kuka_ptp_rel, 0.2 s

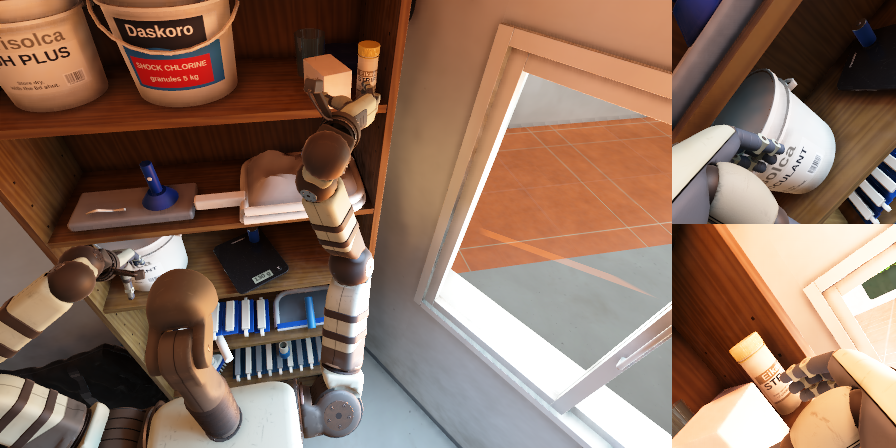R joints 135 15 143 60 -36 108 -112, 436 -283 618, 98 18 -6, 18 -98 1, 74, tips 12 -4 105, 18 83 106, 3 83 106, -10 83 102. L joints 170 42 63 112 82 -30 -25, 399 213 205, 0 0 -100, -100 0 0, 81, tips 13 10 103, 18 -89 104, 3 -89 105, -11 -90 102. Torso joints 841. Camera -189 -151 921, 69 -14 -71, -17 -98 2

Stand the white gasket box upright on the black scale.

R: PTP_REL {A1 0.13, A2 -0.12, A3 0.02, A4 -0.21, A5 0.07, A6 -0.06, A7 0.04}
R: GRIP(74.1)
